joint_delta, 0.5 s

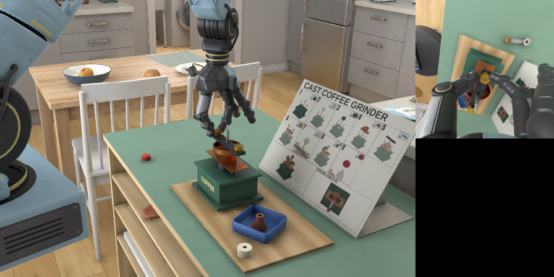R joints -10 39 10 101 -9 41 21, 700 212 969, 0 0 -100, 100 8 0, 17, tips 0 -21 176, 30 112 167, 0 19 178, -30 111 168. Torso joints 565. Camera -69 -703 1445, 58 71 -39, 78 -63 0

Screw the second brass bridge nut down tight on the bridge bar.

R388494351504632492998486t500505498i500488507m500488495r500489507
